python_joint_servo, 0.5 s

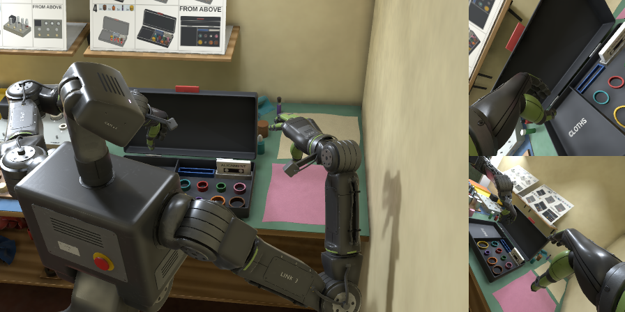R joints 21 48 23 126 98 -81 -14, 391 -246 1111, 34 44 -83, 51 66 55, 96, tips 15 -12 123, 21 106 124, 4 106 125, -13 107 122, -28 104 102. L joints 87 45 -87 126 49 -95 77, 455 170 963, 1 18 -98, -100 -5 -2, 33, tips 15 -23 125, 21 -71 125, 4 -71 125, -13 -71 122, -28 -73 109. Torso joints 401. Base. Camera -602 -618 1953, 69 35 -63, 43 -90 -4
right.servo_j([0.358, 0.838, 0.398, 2.201, 1.714, -1.406, -0.249])
right.gripper.move(0.096)
right.move_thumb(0.015, -0.012, 0.123)
right.move_index(0.021, 0.106, 0.124)
right.move_middle(0.004, 0.106, 0.125)
right.move_ring(-0.013, 0.107, 0.122)
right.move_little(-0.028, 0.104, 0.102)
left.servo_j([1.521, 0.789, -1.523, 2.193, 0.862, -1.666, 1.346])
left.gripper.move(0.033)
left.move_thumb(0.015, -0.023, 0.125)
left.move_index(0.021, -0.071, 0.125)
left.move_middle(0.004, -0.071, 0.125)
left.move_ring(-0.013, -0.071, 0.122)
left.move_little(-0.028, -0.073, 0.109)
torso.move(0.401)
base.move(0.000, 0.000, 0.000)

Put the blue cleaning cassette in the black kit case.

right.servo_j([0.359, 0.839, 0.395, 2.200, 1.713, -1.406, -0.250])
left.servo_j([1.489, 1.214, -1.475, 2.342, 0.880, -1.420, 1.068])
left.gripper.move(0.036)
left.move_thumb(0.015, -0.022, 0.125)
left.move_index(0.021, -0.072, 0.125)
left.move_middle(0.004, -0.072, 0.125)
left.move_ring(-0.013, -0.072, 0.122)
left.move_little(-0.028, -0.075, 0.109)
base.move(0.000, 0.000, -0.001)
